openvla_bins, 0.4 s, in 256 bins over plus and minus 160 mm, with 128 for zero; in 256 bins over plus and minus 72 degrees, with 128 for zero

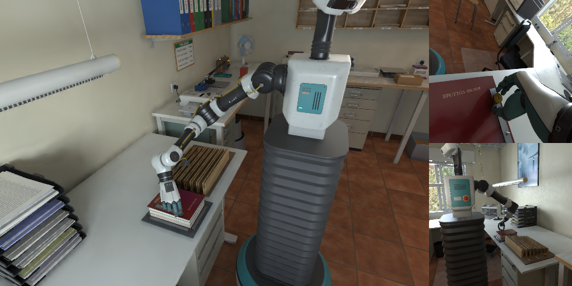R -167 289 1033, 3 86 51, 37 47 -80, 31, tips 15 24 125, 24 70 125, 6 70 125, -10 40 66, -22 39 60. Base. Camera 864, -4 -86 -51

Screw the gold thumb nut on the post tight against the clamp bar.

128 128 127 125 64 90 85 128 128 128 128 128 128 128 128 128 128 128 128 128 128 128 128 128 128
